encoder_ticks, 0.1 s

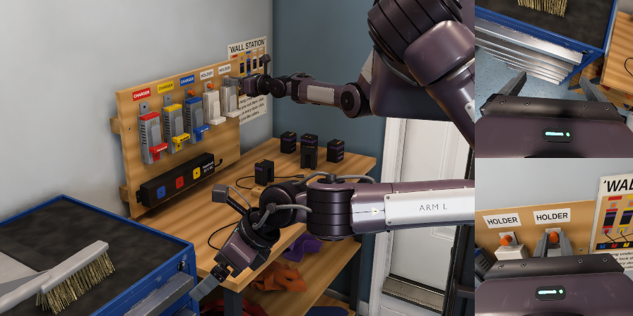R joints 21 16 42 62 -30 0 -3, 665 -591 350, 97 -25 0, -25 -97 0, 22. L joints -42 2 22 129 -31 -42 22, 365 302 218, 65 -1 -76, 0 -100 1, 110. Torso joints 945. Base. Camera 68 941 719, 33 -87 -37, -94 -34 -3
2284,2228,2528,2755,1710,2053,2009,22,1565,2076,2294,3517,1696,1566,2300,110,945,0,0,2048

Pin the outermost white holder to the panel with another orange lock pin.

2282,2226,2529,2759,1711,2052,2009,32,1565,2076,2294,3517,1696,1566,2300,110,945,0,0,2048
